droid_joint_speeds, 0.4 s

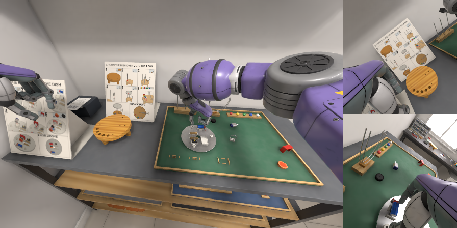R joints 128 12 -114 68 91 -104 152, 574 -129 56, 0 4 -100, -17 -98 -4, 27, tips 15 18 124, 15 77 125, 6 43 74, -10 40 65. L joints 130 89 -69 124 91 -83 28, 421 332 250, 1 0 -100, -99 15 0, 16, tips 15 -25 124, 15 -69 126, 7 -44 74, -10 -40 66. Torso joints 385. Base. Head 0 39. Camera 186 0 425, 78 0 -63, 0 -100 0

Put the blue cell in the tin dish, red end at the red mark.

[0.01, 0.01, -0.02, 0.04, -0.04, 0.00, -0.05, 0.74, 0.000, 0.000, 0.000, 0.001, -0.005, 0.001, 0.000, 0.000, 0.000, 0.000, 0.000, 0.000, 0.00, 0.00, 0.00, 0.00, 0.00, 0.00, 0.00, 0.83, 0.000, 0.000, 0.000, 0.000, 0.000, 0.000, 0.000, 0.000, 0.000, 0.000, 0.000, 0.000, 0.000, 0.000, 0.000, 0.000, 0.00, 0.00]
